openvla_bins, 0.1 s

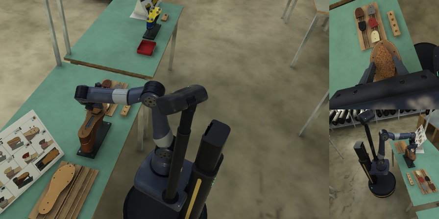R -368 -16 1526, 5 25 97, 97 22 -11, 50. Base. Camera 1318, 8 -69 -72

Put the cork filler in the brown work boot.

128 130 130 128 128 128 107 128 128 128
